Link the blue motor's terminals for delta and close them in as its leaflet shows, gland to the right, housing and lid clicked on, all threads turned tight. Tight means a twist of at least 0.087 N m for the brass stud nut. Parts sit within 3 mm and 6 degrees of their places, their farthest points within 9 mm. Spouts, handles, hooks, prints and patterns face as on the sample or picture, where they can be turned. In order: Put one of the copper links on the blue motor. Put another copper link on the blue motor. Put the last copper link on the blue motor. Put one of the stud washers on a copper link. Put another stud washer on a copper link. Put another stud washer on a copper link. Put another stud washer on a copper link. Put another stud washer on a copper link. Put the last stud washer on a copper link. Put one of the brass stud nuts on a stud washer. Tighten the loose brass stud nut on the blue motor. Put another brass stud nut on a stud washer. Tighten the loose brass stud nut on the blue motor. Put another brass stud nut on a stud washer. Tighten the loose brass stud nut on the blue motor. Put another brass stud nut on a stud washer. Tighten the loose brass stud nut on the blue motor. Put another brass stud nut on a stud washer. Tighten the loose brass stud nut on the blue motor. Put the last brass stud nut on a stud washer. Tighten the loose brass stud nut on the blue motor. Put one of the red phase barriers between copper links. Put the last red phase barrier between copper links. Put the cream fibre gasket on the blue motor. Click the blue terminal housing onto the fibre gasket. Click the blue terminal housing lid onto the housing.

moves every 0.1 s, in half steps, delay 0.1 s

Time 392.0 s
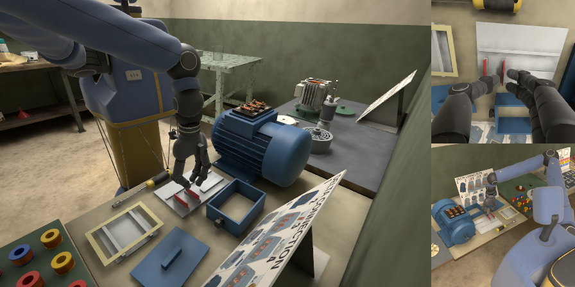C530 R485608379500600500568500573012t500482676i515517678m485517678e389475359

R502508502
hold
R500500502
hold
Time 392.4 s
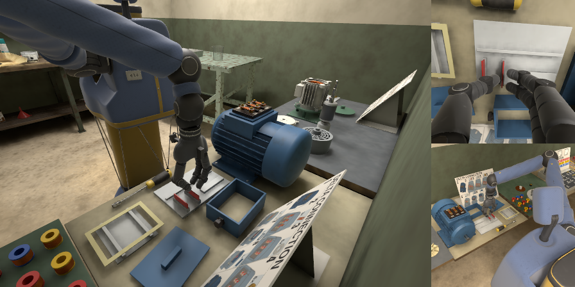C530 R485610379500600500568500573012t500482676i515517678m485517678e389476359

hold
R500502502
R500510500500502500500
R500516500
R500518502
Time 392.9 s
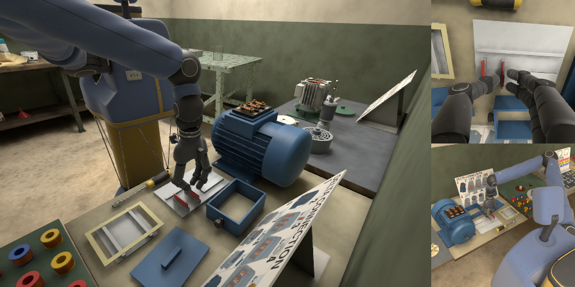C530 R485611378500600500569500573012t500482676i515517678m485517678e389477358

R500516504
R500514502
R500510502
R500506502
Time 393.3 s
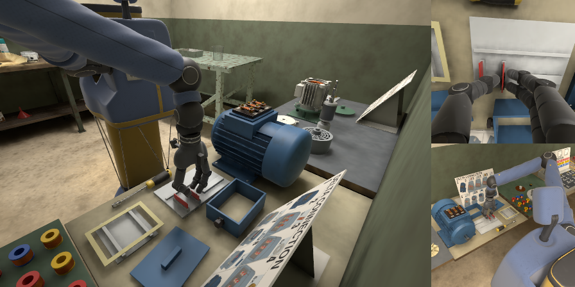C530 R485615378500600500569500573012t500482676i515517678m485517678e390480357

R500502502
hold
Rt500504500i500495500m500496500
Rt500505500
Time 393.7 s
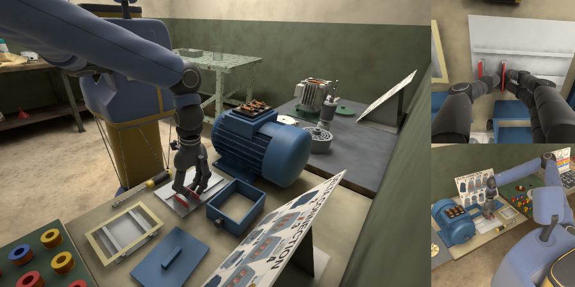C530 R485616378500600500569500573012t500482676i515517678m485517678e390480357

Rt500505500i500494500m500495500
Rt500505500i500494500m500495500
Rt500505500i500494500m500495500
Rt500501500i500499499m500495500
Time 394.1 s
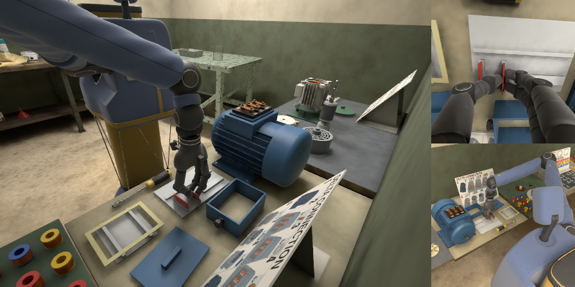C530 R485616378500600500569500573002t500487677i515511679m485512678e390480357

Rt500503498i500497498m500498499
Rt500508496i500493496m500495497
Rt500513494i500489496m500492496
Rt500513494i500489496m500491496
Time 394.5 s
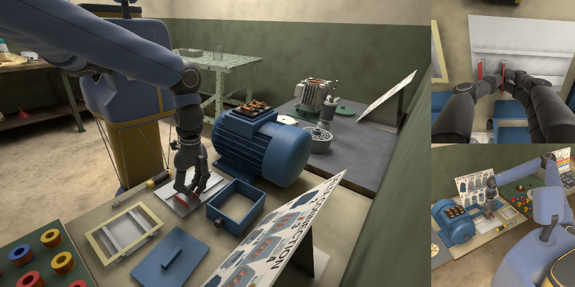C530 R485616378500600500569500573000t500488676i515510678m485510678e390480357

hold
Rm500491496
hold
hold
R500490502
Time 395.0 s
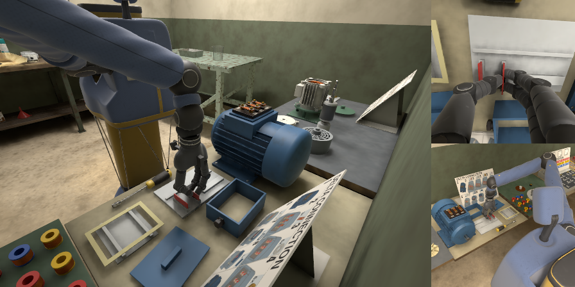C530 R485616378500600500569500572000t500489676i515509678m485510678e390480357

R500480502
R500464504e492480506
R500450504e490470510
R504432506e488464514
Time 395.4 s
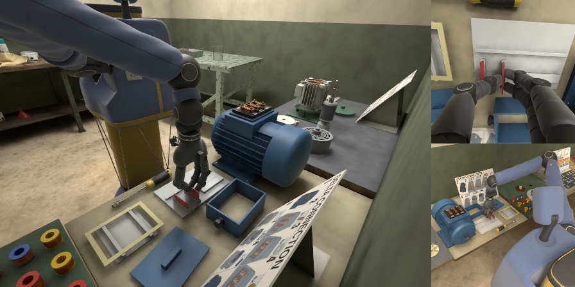C530 R485610378500600500569500573000t500489676i515509678m485510678e389476359

R506420510e486460516
R512404516e490452522
R520394522e496448528
R528392532e506446532
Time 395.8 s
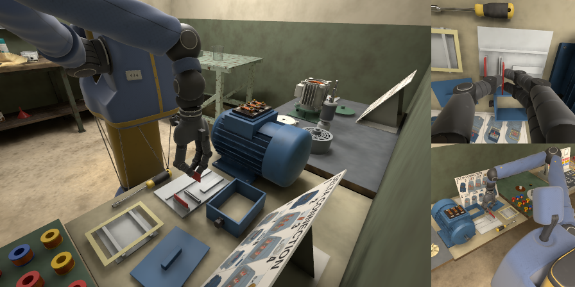C530 R487593381501600500569500573000t500489676i515509678m485510677e386468362

R535396539e515446536
R541402545e525452538
R547410551500500500500e531458538
R553416557e541460539
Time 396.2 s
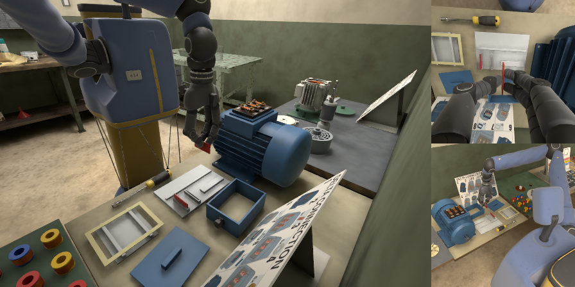C530 R494572389501600500569500573000t500489676i515509678m485510678e389456370

R555422561e547462543
R559430569e555466545
R563436573e559472545
R567444577e565476547
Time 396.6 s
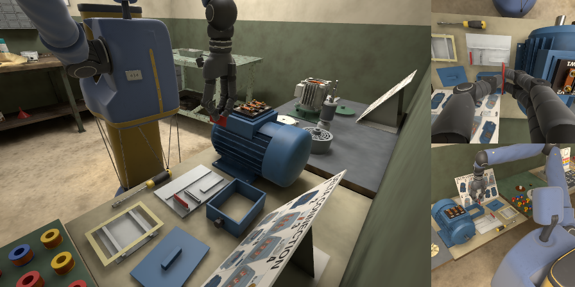C530 R508554404500600500569500573000t500489676i515509678m485510678e402445382

R569454577e567482549
R573462581e573486551
R573470583e573492551
R565484575e567500545
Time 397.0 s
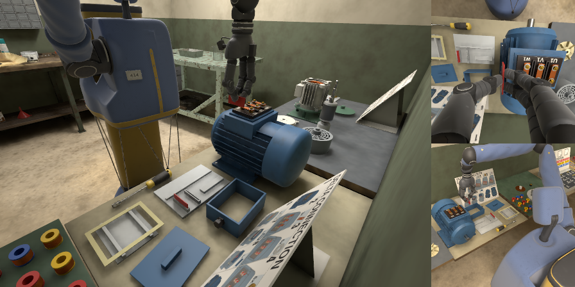C530 R522547419500600500569500573000t500489676i515509678m485510678e414442391

R555496563e559506535
R541510545
R528520532
R514522518
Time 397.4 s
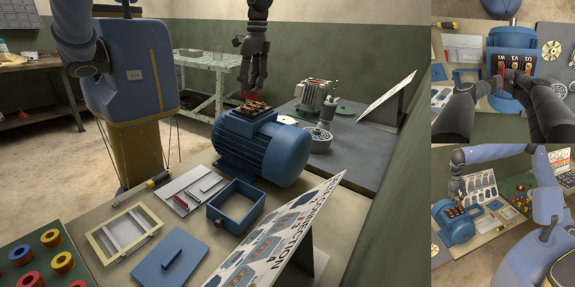C530 R533548431500600500569500573000t500489676i515509678m485510678e428442400

R504516510
hold
hold
R500498502
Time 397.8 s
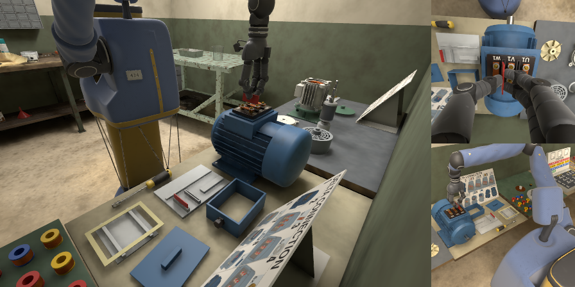C530 R534550432500600500569500573000t500489676i515509678m485510678e429444400

hold
hold
hold
R500500502502500498500
R500504502504500494500
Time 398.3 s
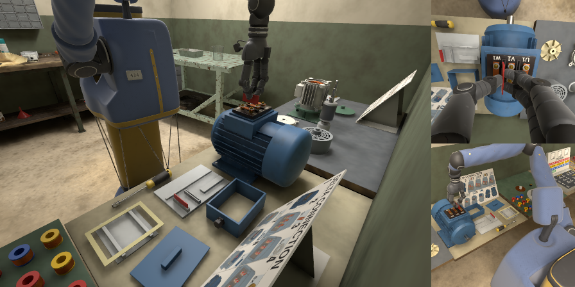C530 R534550432501600500569499573000t500489676i515509678m485510678e429444399

R498508502508502492500
R498510502508502494500
R498512502
R500510504502500498500
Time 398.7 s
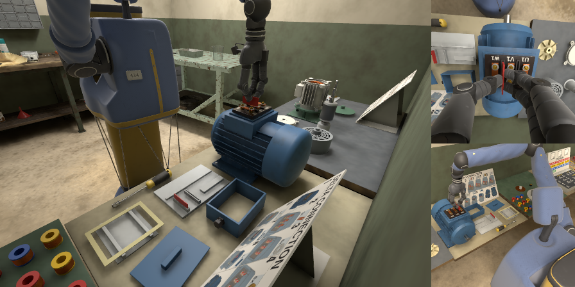C530 R534553432505600505569493572000t500489676i515509678m485510678e426448393

R502506506
R500504504
R500504502
R500506502
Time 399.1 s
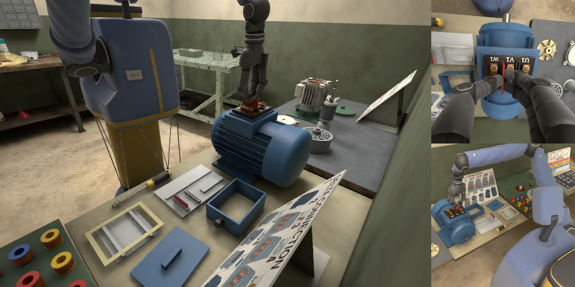C530 R534555432506600506569492572000t500489676i515509678m485510678e426449391

R500506502
R500504504
R500502504
hold
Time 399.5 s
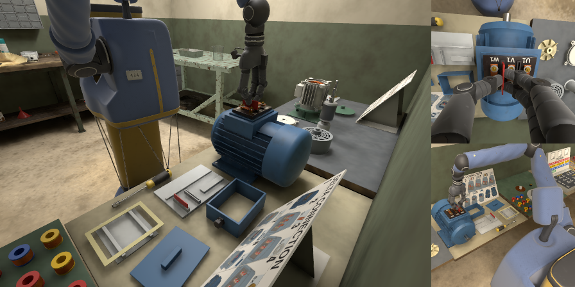C530 R534556432506600506569492572000t500489676i515509678m485510677e426450391

hold
R500500502t500507497i500493497m500494498
Rt500501500i500499500m500499500
Rt500499500i500501500m500501500
Rt500498500i500503500m500503500
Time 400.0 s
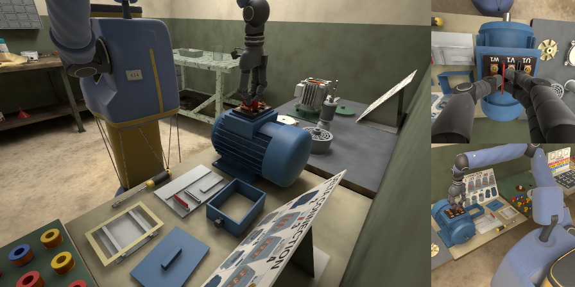C530 R534556432506600506569492572000t500489676i515509678m485510678e426450391

Rt500497500i500504500m500504500
hold
Rm500501500
Rt500499500i500502500m500501500
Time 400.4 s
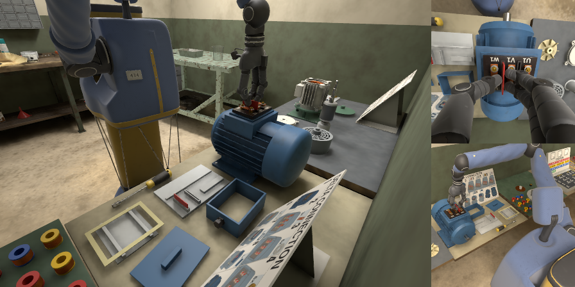C530 R534556432506600506569492572006t500485676i515514679m485514678e426450391

Rt500499500
Rt500499500
Rt500499500
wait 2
R500492504
R500486504498500502500t500504500i500495499m500496500
R502482504492500506500i500494499m500495500
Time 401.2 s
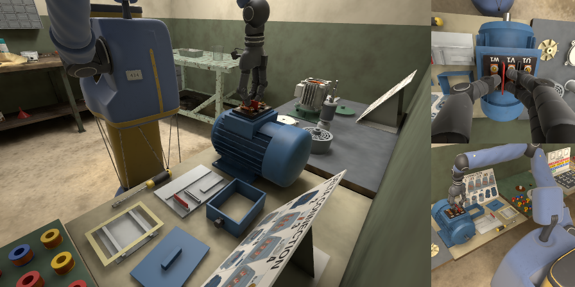C530 R534556432506600506569492572008t500484676i515515679m485515678e426450391

R502484506488500510500t500504500i500494500e531472552
R504490508492500508500t500505500i500495500m500495500
R500498504t500501500i500501500m500499500
R498504498t500504499i500497499m500497499
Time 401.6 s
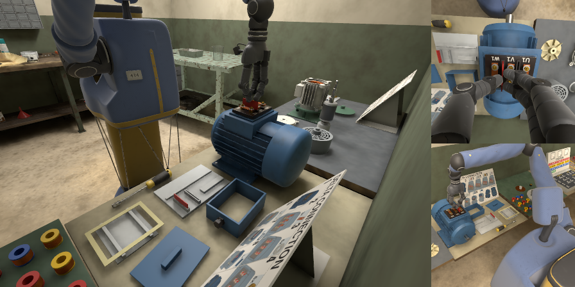C530 R534553432501600500569499572000t500489676i515509678m485510678e430445399

R498506498t500504498i500496498m500496498
R500510504i500496499
R502512506
R502510504m500497499
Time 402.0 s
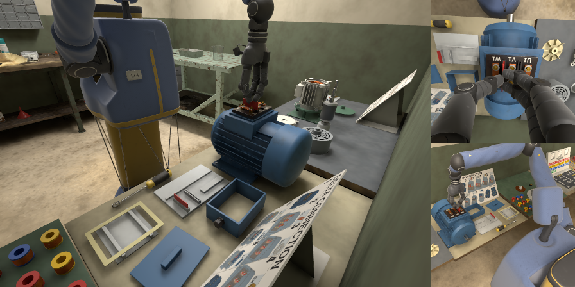C530 R534554432501600500569499572000t500491676i515508678m485508677e430446398

R500508502
R500508502
hold
hold
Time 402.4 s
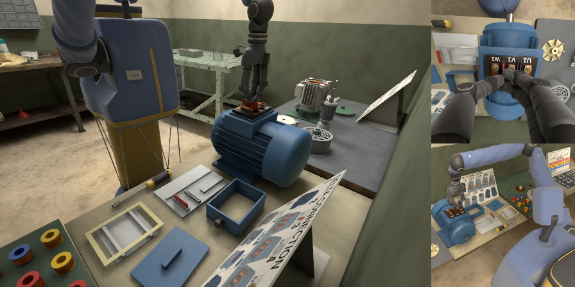C530 R534555432501600500569499572000t500491676i515508678m485508677e430447398

R500500502
R500494502t500503499i500498499m500498499
R500488504t500501500i500499500m500499500
R500482504t500499500i500501500m500501500
R500480504t500496500i500505500m500504500
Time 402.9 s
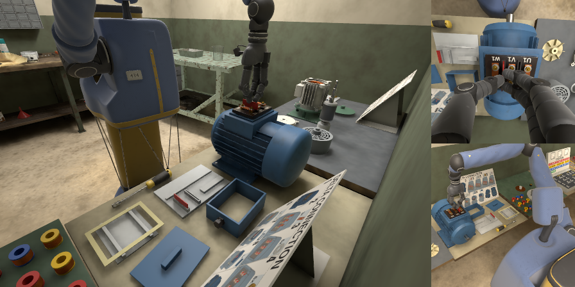C530 R534554432500600500569500572000t500492675i515507677m485507677e430446398

R500484504t500491501i500509501m500509501
hold
Rt500494501
R500498502i500503500m500503500
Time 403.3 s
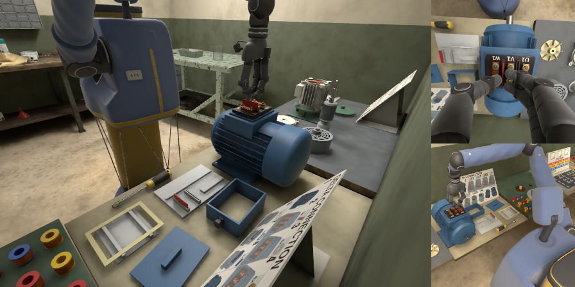C530 R534551432501600500569499572007t500484676i515514678m485514678e429445399

hold
R500496502
R500490504
R498484502
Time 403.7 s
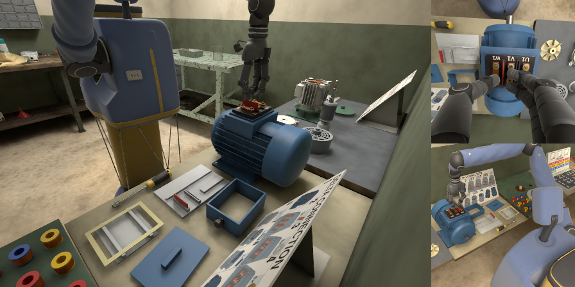C530 R534551432501600500569499572013t500482677i515517678m485517678e429445399

R490482492
R480484478e478490494
R463498463e466494479
R449512451
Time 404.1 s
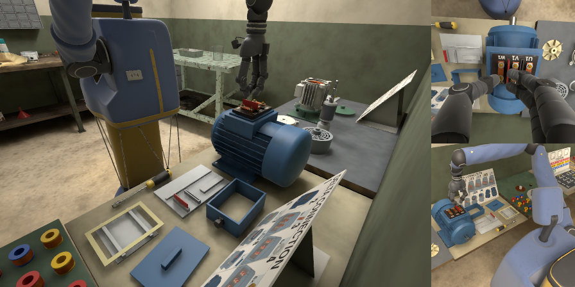C530 R531548428501600500569500572013t500482677i515517678m485517678e426443399

R439526437
R435534429
R433540427e439520449
R433542429
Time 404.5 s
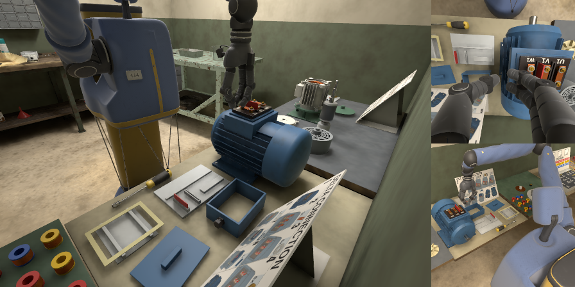C530 R516555412501600500569499572013t500482677i515517678m485517678e410446385

R431544431498498502500
R433548431
R437552433e443530455
R437554435e443530459
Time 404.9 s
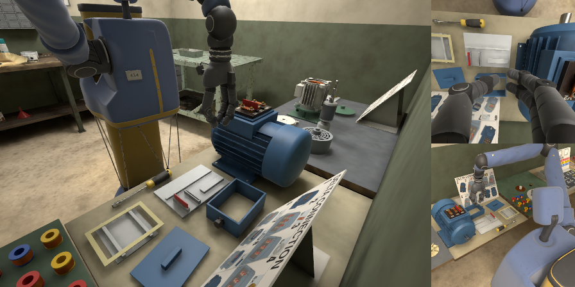C530 R501566396500600500569500573013t500482677i515517678m485517678e397452375

R439556435e445534459
R439562437e447540459
R443566439e451542461
R445572445e457546463
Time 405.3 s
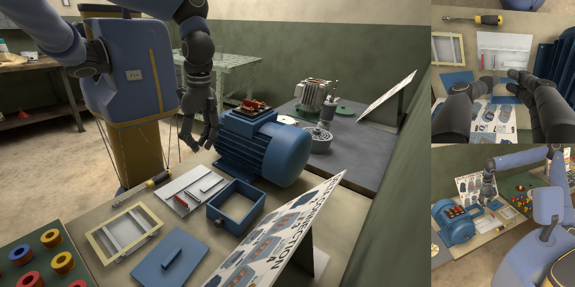C530 R490578384500600500569500573013t500482677i515517678m485517678e388457369

R449576449e463548465
R455580455e470550466
R466578467e482548470
R476572476e492546474
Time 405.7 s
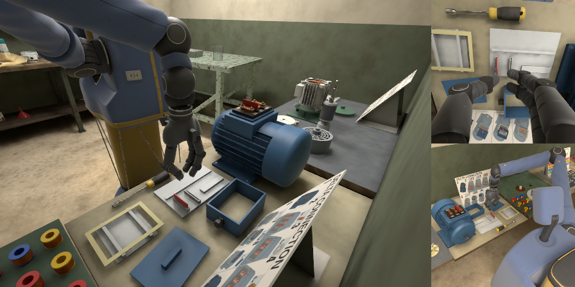C530 R479597372500600500569500573013t500482677i515517678m485517678e379469360

R488560488
R494548496e500548478
R498530500e498548478
R498518502500498500500e496540482
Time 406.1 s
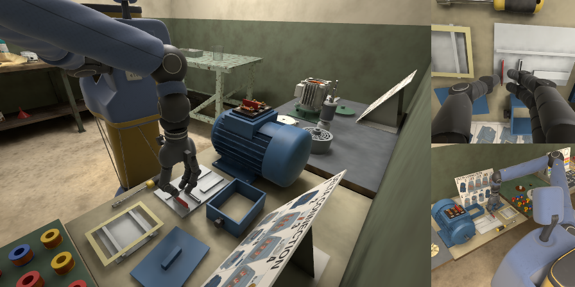C530 R477608370500600500569500573013t500482677i515517678m485517678e379476357

R500506504e498522490
Re498514494
hold
hold
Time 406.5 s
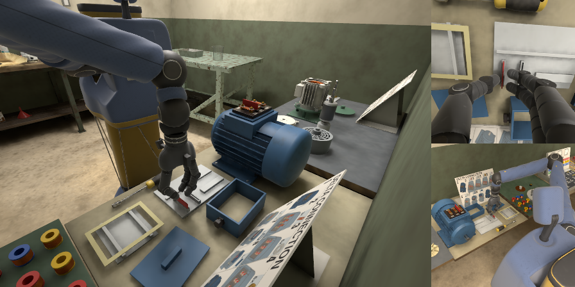C530 R477610370500600500568500573013t500482677i515517678m485517678e378481354

R502502500
R502510498
R500516500
R500516502
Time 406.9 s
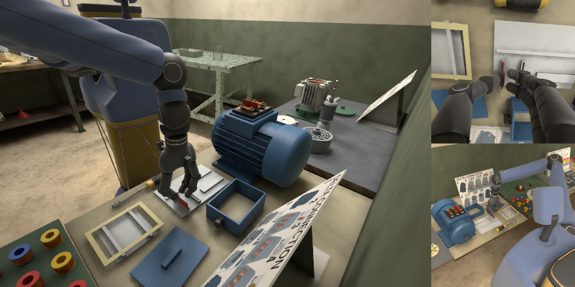C530 R477612369500600500568500573013t500482677i515517678m485517678e378483354

R500516502
R500516502
R500510504
R500506504
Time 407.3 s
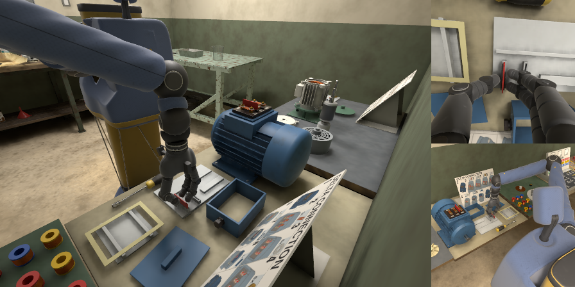C530 R477616369500600500568500573013t500482677i515517678m485517678e379485353

hold
hold
Rt500504500i500495500m500496500
Rt500505500m500495500
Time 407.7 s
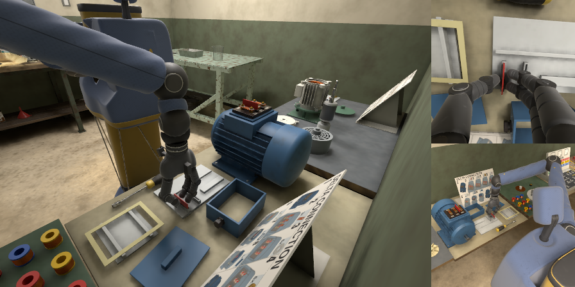C530 R477616369500600500568500573013t500482677i515517678m485517678e379485353

Rt500505500i500494500
Rt500505500i500494500m500495500
Rt500505500i500494500m500495500
Rt500502500i500498500m500495500
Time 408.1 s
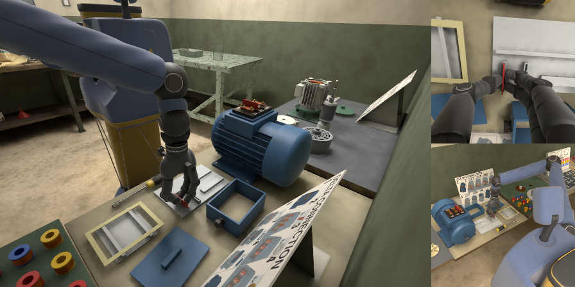C530 R477616369500600500568500573000t500488677i515510679m485511678e379485353

Rt500503498i500497498m500499499
Rt500508496i500493497m500495498
Rt500513494i500490495m500492496
Rt500514494i500489496m500490496
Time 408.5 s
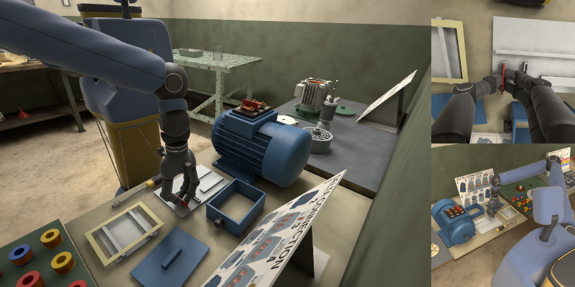C530 R477616369500600500568500573000t500489676i515510678m485510678e379485353

Ri500489495
hold
hold
R500490502
R500480502
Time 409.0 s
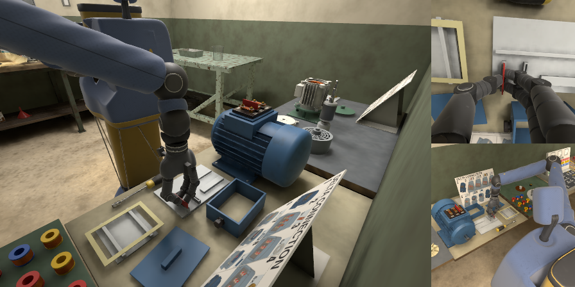C530 R477616369500600500568500573000t500489676i515510678m485510678e379485353

R500464502e492480506
R502450504e492472510
R504434508e492466512
R508422510e494462516
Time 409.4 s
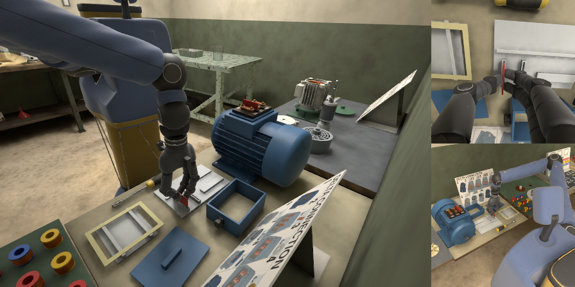C530 R477610370500600500568500573000t500489676i515509678m485510678e378481354

R516408518e498454520
R522400526e508450526
R531396536e514448528
R537400543e524452530
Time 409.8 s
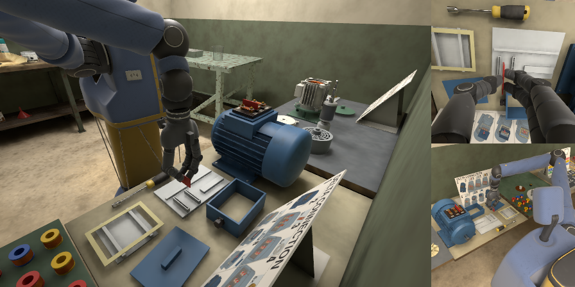C530 R480591373500600500568500573000t500489676i515509678m485510678e377471359

R543408547e532454532
R549414551e538456533
R553422557e545442547
R555426563e549430559
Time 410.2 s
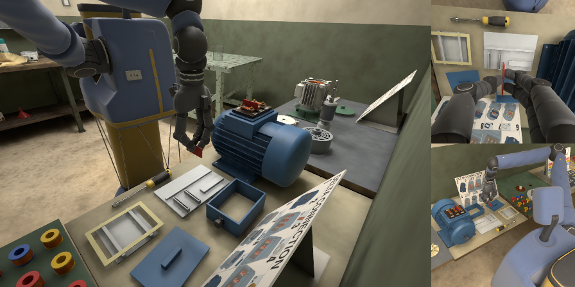C530 R489571382500600500568500573000t500489676i515509678m485510678e383459366

R559430569e553442555
R563436571e557464545
R565444571e561476541
R567448573e563478543
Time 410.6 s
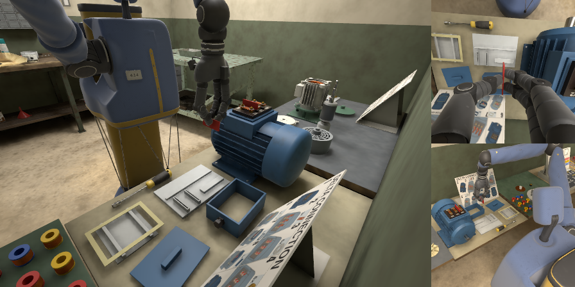C530 R503556398500600500568500573000t500489676i515509678m485510678e398445381

R569454577e565480545
R569460579e567484545
R569466581e567486551
R571472581500502498500e565470571
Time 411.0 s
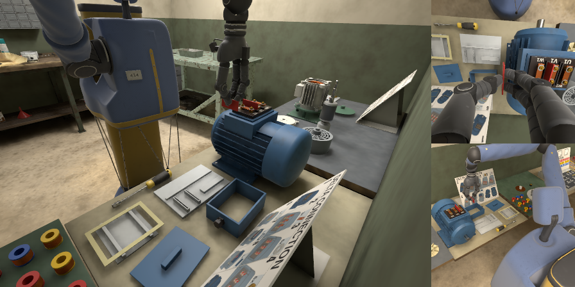C530 R516547412500600500568500573000t500489676i515509678m485510678e409441389

R571482581e567474573
R571488581e571492559
R563502573
R553514559
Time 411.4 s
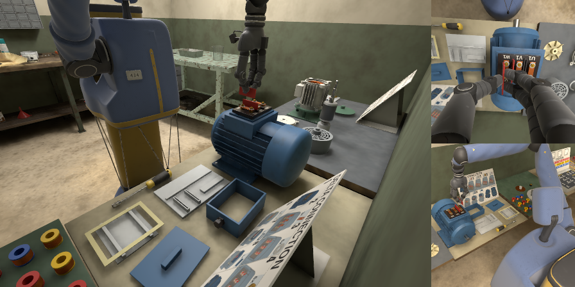C530 R533543431500600500569500573000t500489676i515509678m485510678e428437406

R537524541
R522530528
R510526514
R502516506
